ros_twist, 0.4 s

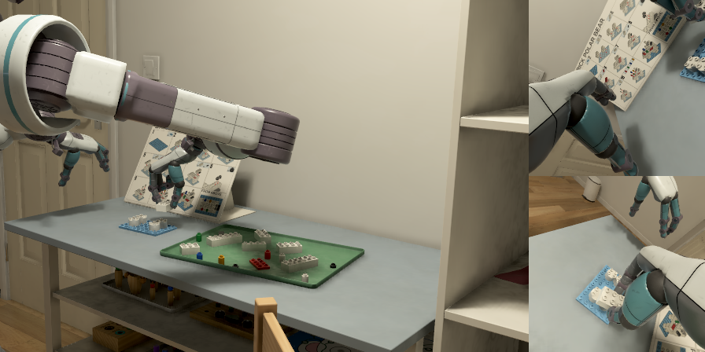R 667 -142 89, -1 -1 -100, 3 100 -1, 13, tips 21 35 153, 23 80 155, 9 56 79. L 679 148 142, 40 27 -88, -84 48 -24, 119, tips 22 14 152, 30 -130 154, 6 -130 154. Camera -1048 -1081 567, 92 34 -20, 35 -94 3

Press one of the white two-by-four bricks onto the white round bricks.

right_twist: {linear: {x: 0.008, y: 0.187, z: -0.033}, angular: {x: -0.01, y: -0.01, z: -0.27}}
right_gripper: {position: 0.000}
right_thumb: {thumb_x: 0.000, thumb_y: 0.000, thumb_z: 0.000}
right_index: {index_x: 0.000, index_y: 0.000, index_z: 0.000}
right_middle: {middle_x: 0.000, middle_y: 0.000, middle_z: 0.000}
left_twist: {linear: {x: 0.000, y: 0.000, z: 0.000}, angular: {x: 0.00, y: 0.00, z: 0.00}}
left_gripper: {position: 0.119}
left_thumb: {thumb_x: 0.000, thumb_y: 0.000, thumb_z: 0.000}
left_index: {index_x: 0.000, index_y: 0.000, index_z: 0.000}
left_middle: {middle_x: 0.000, middle_y: 0.000, middle_z: 0.000}
